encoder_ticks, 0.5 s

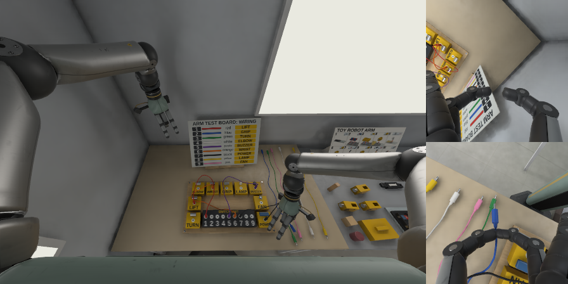R joints 76 52 -120 104 -74 0 20, 284 -348 69, -46 -11 -88, -49 86 15, 0, tips 0 -9 130, 23 103 128, 0 4 132, -23 103 128. L joints 111 23 -124 67 -73 28 -13, 658 238 340, 0 -1 -100, 82 57 0, 16, tips 0 18 129, 23 -103 129, 0 -16 131, -23 -103 129. Torso joints 840. Base. Head 0 49. Camera 134 -1 803, 66 0 -75, 0 -100 0
2913,2636,678,3227,1210,2043,2272,0,0,-9,130,23,103,128,0,4,132,-23,103,128,3315,2308,633,2808,1215,2367,1902,16,0,18,129,23,-103,129,0,-16,131,-23,-103,129,840,0,0,2048,2049,2603

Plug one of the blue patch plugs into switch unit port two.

2917,2838,618,3414,1268,1909,2221,0,0,9,117,23,104,128,0,-22,109,-23,104,128,3315,2308,633,2809,1215,2367,1902,16,0,18,129,23,-103,129,0,-16,131,-23,-103,129,839,0,0,2048,2050,2603
